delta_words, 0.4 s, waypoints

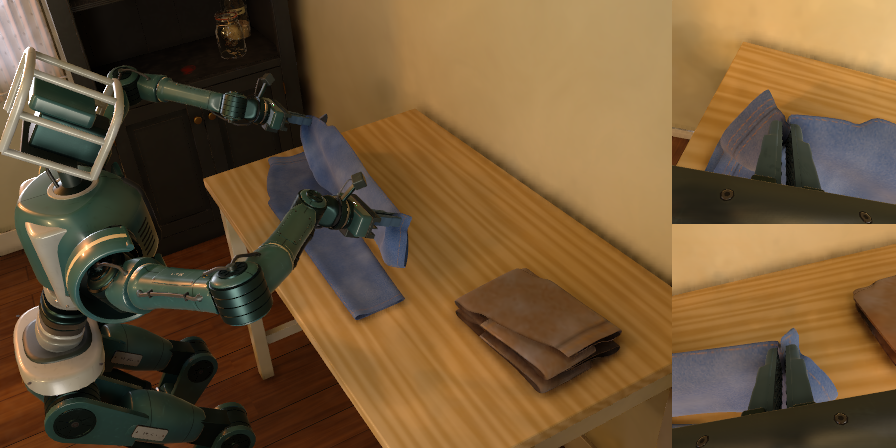R 30 877 1222, 79 48 38, 45 -2 -89, 6. L -172 881 1715, 80 47 37, 43 -2 -90, 6. Base. Camera 1834, -6 58 81, 99 10 0

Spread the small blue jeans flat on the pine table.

R right 2 down 14 away 1 tipaway 0 open 1 L right 1 down 11 tipaway 0 open 1 B500500500
